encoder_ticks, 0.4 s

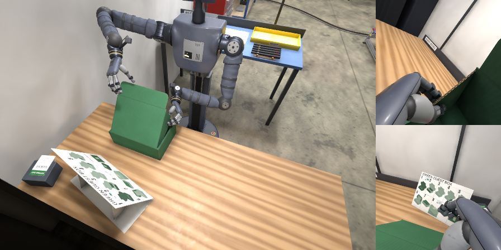R joints -47 110 56 123 82 -42 71, 516 -206 378, 9 50 -86, 100 -5 8, 90, tips 15 -6 124, 21 100 126, 4 99 125, -13 100 121, -27 96 106. L joints 23 8 -71 107 -52 -99 156, 500 -1 175, 90 -31 -30, -32 -95 0, 0, tips 15 -41 124, 20 -55 125, 4 -54 125, -13 -51 122, -27 -50 109. Torso joints 755. Base. Camera 1107 331 962, -61 -21 -76, -36 93 2
1508,3302,2684,3442,2986,1569,2853,90,15,-6,124,21,100,126,4,99,125,-13,100,121,-27,96,106,2314,2143,1241,3262,1455,917,3819,0,15,-41,124,20,-55,125,4,-54,125,-13,-51,122,-27,-50,109,755,0,0,2048

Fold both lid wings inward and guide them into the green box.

1494,3458,2668,3442,2879,1586,3017,90,15,-5,124,21,100,126,4,99,125,-13,100,121,-28,99,105,2314,2143,1241,3264,1459,919,3817,0,16,-55,119,20,-42,120,4,-47,121,-12,-50,120,-27,-50,109,754,0,0,2048
